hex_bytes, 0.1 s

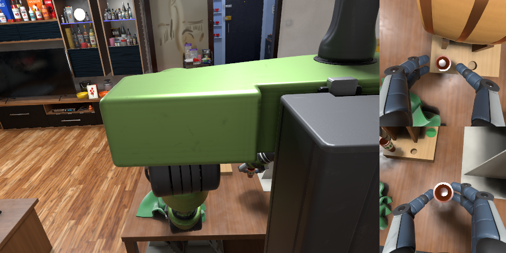R 213 616 817, -6 81 59, 99 -5 16, 29, tips 0 -23 145, 12 23 146, -12 23 146. L -15 666 984, 3 88 47, 100 -1 -3, 52, tips 0 35 145, 12 -34 146, -12 -34 146. Base. Camera 1552, -3 44 90, 100 6 0

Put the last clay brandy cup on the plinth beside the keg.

8BB7598A68147CC800E33800800800800800800800800800818734743832827808973800800800800800800800800800800800800
